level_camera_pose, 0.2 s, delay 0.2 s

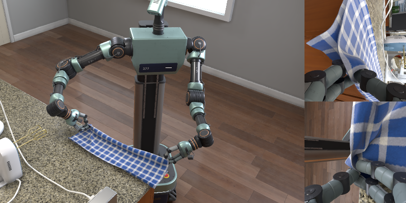R -310 1120 1378, 54 75 39, -36 62 -69, 0, tips 0 -4 144, 12 9 145, -12 4 148. L 124 1118 1131, -88 38 -31, -40 -92 1, 0, tips 0 4 145, 12 -4 148, -12 -5 147. Camera 2061, 3 56 83, 100 -6 0
R422780595554575539464562431000t500500500i500500500m500500500 L531779533412538469460408501000t500500500i500500500m500500500

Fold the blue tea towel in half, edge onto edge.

R422780595554575539464562431027t500480502i500511502m500519499 L531779533412537469460408501024t500519500i500483498m500484499
